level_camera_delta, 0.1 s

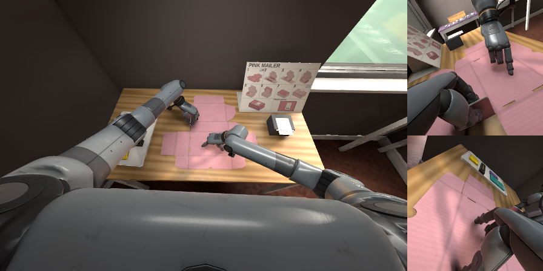R 57 727 324, 3 100 6, -95 1 31, 68, tips 17 -8 123, 29 109 122, 6 44 75, -13 40 67. L -78 686 467, -6 97 -25, -100 -6 0, 0, tips 17 -38 123, 24 -54 124, 6 -54 123, -15 -71 121. Base. Head 3 61. Camera 1541, 0 88 48, 100 0 0

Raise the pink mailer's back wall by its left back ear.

R505514497500500502485t502505501i499490503m500500500r500500500 L501500501500500500501t501493498i500504498m500502500r500501500 B500500500
